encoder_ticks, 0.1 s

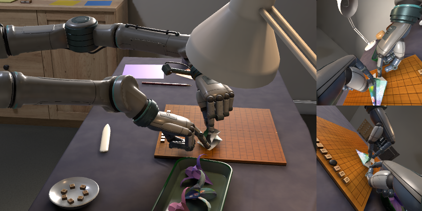R joints 102 -7 63 51 -87 -41 52, 695 170 745, 22 3 -97, 84 50 21, 0, tips 33 78 94, 29 111 115, 5 29 74, -8 26 69, -19 29 64. L joints 96 39 79 43 -18 -63 -45, 741 246 792, 19 -23 -95, -62 72 -30, 0, tips 15 -40 124, 18 -52 120, 6 -33 71, -8 -28 65, -17 -31 57. Torso joints 581. Camera 964 -618 1255, -35 84 -42, 92 39 0
3207,1967,2764,2634,1056,1579,2645,0,33,78,94,29,111,115,5,29,74,-8,26,69,-19,29,64,3135,2490,2944,2536,1844,1327,1533,0,15,-40,124,18,-52,120,6,-33,71,-8,-28,65,-17,-31,57,581

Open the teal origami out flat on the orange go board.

3201,1964,2765,2624,1062,1577,2634,0,32,78,94,29,110,116,5,29,74,-8,26,68,-18,29,65,3145,2493,2944,2528,1851,1307,1540,0,18,-64,113,20,-35,112,7,-33,70,-8,-28,64,-17,-31,57,581
